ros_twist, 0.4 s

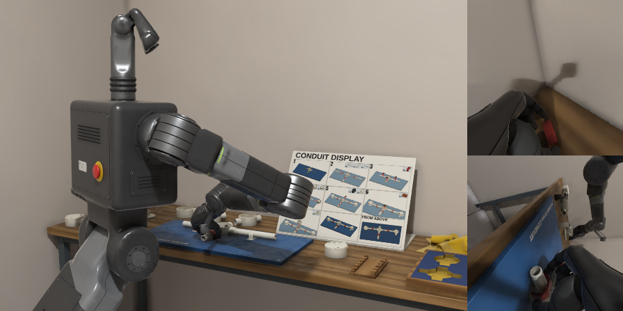R 360 161 30, 57 29 -77, -42 91 3, 27, tips 13 18 124, 14 76 125, 6 45 63, -10 43 56, -22 42 51. L 413 765 22, 45 -2 -89, -4 -100 0, 33, tips 15 -14 124, 15 -80 125, 6 -44 74, -10 -40 66, -22 -39 60. Base. Camera -590 -1275 540, 58 80 -15, 81 -59 -1

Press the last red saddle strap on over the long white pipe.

right_twist: {linear: {x: 0.011, y: -0.020, z: 0.074}, angular: {x: -0.01, y: -0.02, z: -0.04}}
right_gripper: {position: 0.031}
right_thumb: {thumb_x: 0.003, thumb_y: 0.001, thumb_z: 0.000}
right_index: {index_x: 0.002, index_y: -0.002, index_z: 0.000}
right_middle: {middle_x: 0.000, middle_y: 0.000, middle_z: 0.018}
right_ring: {ring_x: 0.000, ring_y: -0.005, ring_z: 0.011}
right_little: {little_x: 0.003, little_y: 0.000, little_z: 0.009}
left_twist: {linear: {x: 0.004, y: -0.001, z: -0.007}, angular: {x: 0.00, y: 0.00, z: 0.00}}
left_gripper: {position: 0.021}
left_thumb: {thumb_x: 0.000, thumb_y: -0.014, thumb_z: 0.000}
left_index: {index_x: 0.000, index_y: 0.014, index_z: 0.000}
left_middle: {middle_x: 0.000, middle_y: 0.000, middle_z: 0.000}
left_ring: {ring_x: 0.000, ring_y: 0.000, ring_z: 0.000}
left_little: {little_x: 0.000, little_y: 0.000, little_z: 0.000}
cmd_vel: {linear: {x: 0.000, y: 0.000}, angular: {z: 0.000}}
